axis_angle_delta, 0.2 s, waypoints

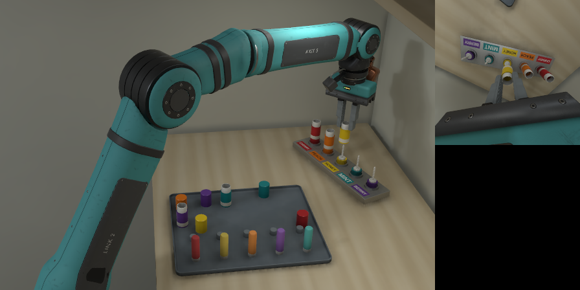R 657 607 139, 0 0 -100, -87 50 0, 21. Camera 486 -692 823, -10 86 -51, 99 12 0

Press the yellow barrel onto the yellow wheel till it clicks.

position: 0.1 0.1 -0.1; rotation: 0.97 -0.13 0.19 0.2; gripper: 1.6
